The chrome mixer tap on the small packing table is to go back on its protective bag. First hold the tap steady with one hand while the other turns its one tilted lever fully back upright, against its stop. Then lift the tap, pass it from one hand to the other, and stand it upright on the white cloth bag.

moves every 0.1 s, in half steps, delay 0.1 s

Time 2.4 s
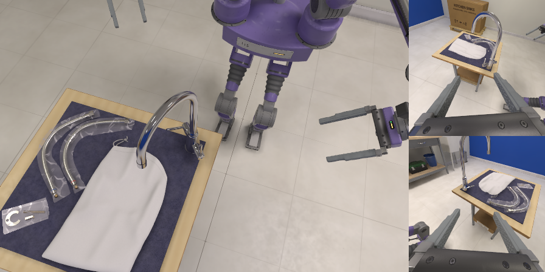C561 R452674446526553419404504472080e522590495 L579652331416555504492481598080e622604432

hold
R501502494 L495504504
R505506486503500500500 L487510510500498500500
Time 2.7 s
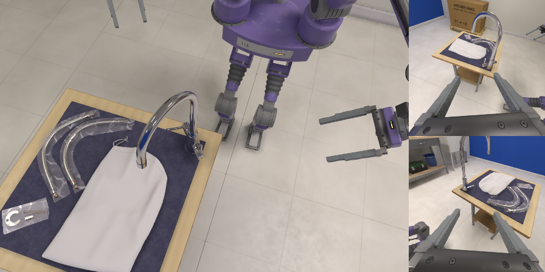C561 R452674446526553419404504472080e522590495 L579652331416555504492481598080e622604432

R512514469505498504500 L472522519497496500500
R520522450508496504500 L454534529494494499500
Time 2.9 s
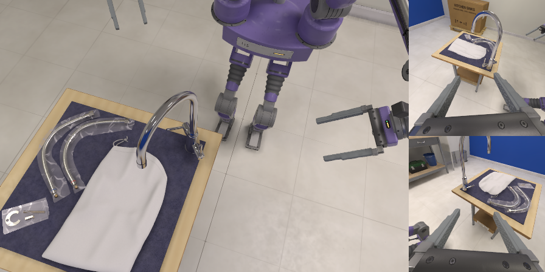C561 R452675444526554420404504472080e522590495 L577654333416555503491481598080e622603433

R526528435509496506500 L438544541494492499500
R531532424512496506460 L428552547493490500476
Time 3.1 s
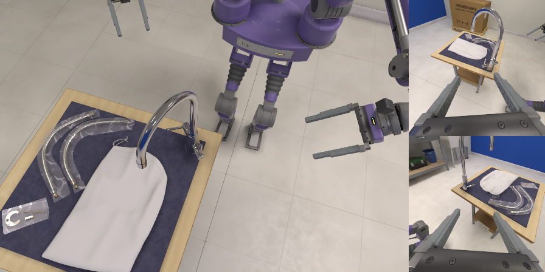C561 R455678438527557422405504470080e524590494 L571658336416555500489483598080e620601436

R532534419512494506460 L424558549493490500500
R532536416512494506460 L424558552492490499500
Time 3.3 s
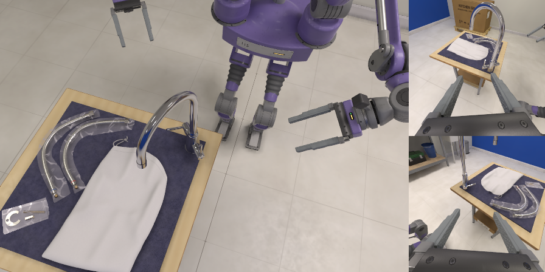C561 R459682430527561425405503469080e525590494 L563664341416554495485486598059e618598442

R532536416512496506460 L422558553493490498500
R532536416513496508460 L422558553493490498500
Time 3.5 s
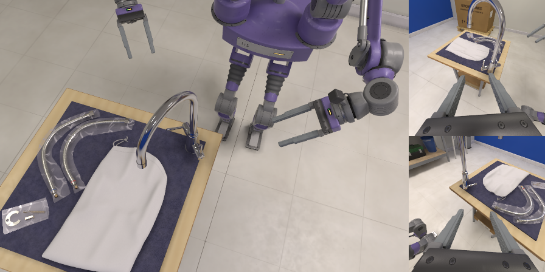C561 R462686421527565429406502467056e525590492 L554670347417555490481489598056e616596446

R530536417513494508460 L423558550493488500500
R532536416512494506464 L424556549493488500500
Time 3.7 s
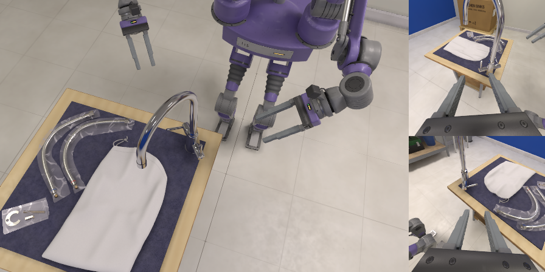C561 R466689412526569432406501465029e525591491 L546676352417555486478491597056e615594449

R532536416512494506500 L424556552492490499500
R532536419512496506500 L424558552492490499500
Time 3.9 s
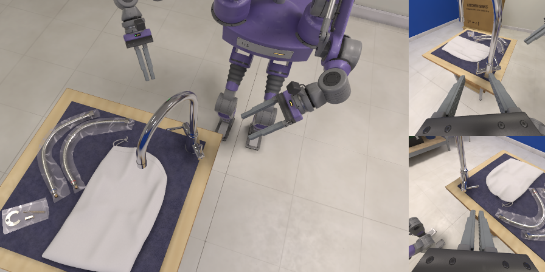C561 R470693403526572436407501463000e524592489 L537682357418554481473494596056e613594451

R530532423512496506500 L429554548494490499500
R527528430509496506500 L437548542494492499500
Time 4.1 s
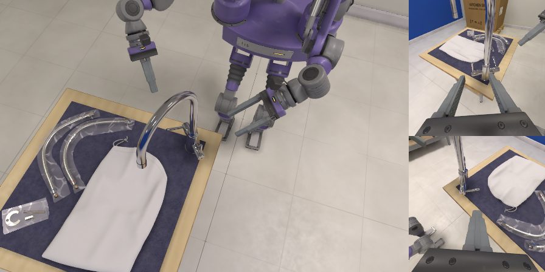C561 R473697394526576440408501461000e522593485 L529689363419554476470497595056e612594452

R521522444508496504500 L450536533494494499500
R514516465505498504500 L467524522497496500500
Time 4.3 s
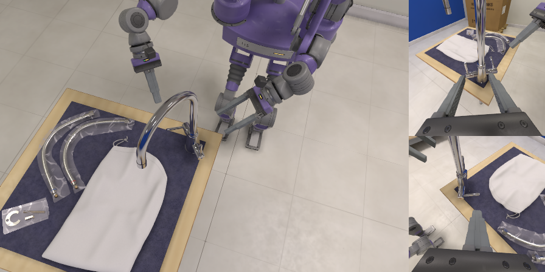C561 R476700387525578443409500460000e520594482 L523693367420553472467499594056e609595451

R507508482 L482512513
L494506505500498500500
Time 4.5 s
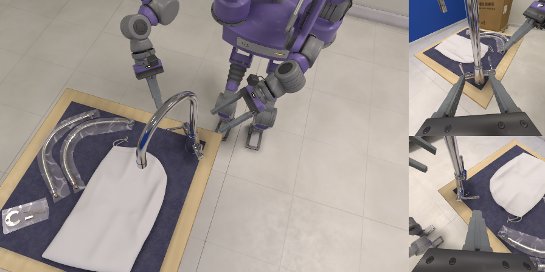C561 R477702384525580445409500459000e519595479 L520695369420553471466500594056e607595450

hold
R500500500 L500500500
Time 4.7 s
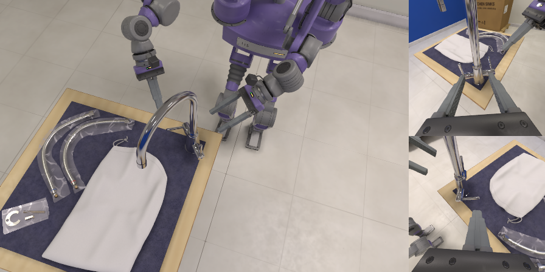C561 R477702383524580445409500459000e519595479 L519696369421553470465500594056e607596449

hold
R502502499 L496502498
R500504497 L489508496
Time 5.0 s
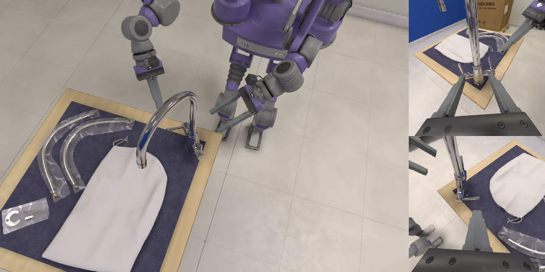C561 R477702383524580445409500459000e519595479 L519696369421553470465500594056e607596449

R501510494 L473518490
R503514490 L456530485
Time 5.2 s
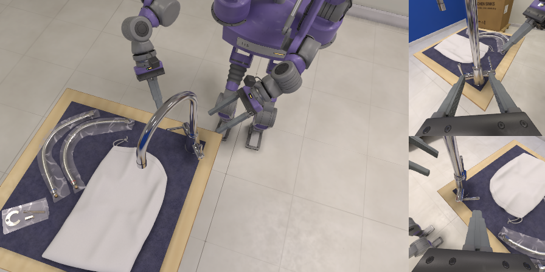C561 R478702383524580445409500459000e519596479 L517697368420553470465500594056e606596448

R505520486 L443538480
R508522484 L436544478
